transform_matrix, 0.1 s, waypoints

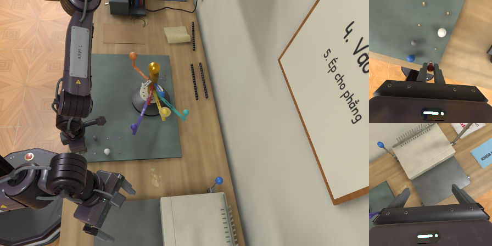R 596 -126 281, 48 -5 -88, -10 -99 0, 110. L 367 92 65, 0 0 -100, 54 -84 0, 16. Base. Camera 672 -252 984, 3 52 -85, 96 22 16
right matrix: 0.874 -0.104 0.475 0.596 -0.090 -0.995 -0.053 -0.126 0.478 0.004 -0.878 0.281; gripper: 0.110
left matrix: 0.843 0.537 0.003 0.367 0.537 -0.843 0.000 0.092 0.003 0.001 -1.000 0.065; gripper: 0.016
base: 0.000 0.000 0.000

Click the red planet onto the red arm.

right matrix: 0.877 -0.105 0.469 0.596 -0.089 -0.994 -0.055 -0.126 0.472 0.006 -0.881 0.281
left matrix: 0.844 0.536 -0.002 0.436 0.536 -0.844 0.003 0.174 0.000 -0.004 -1.000 0.141; gripper: 0.000
base: 0.000 0.000 -0.001
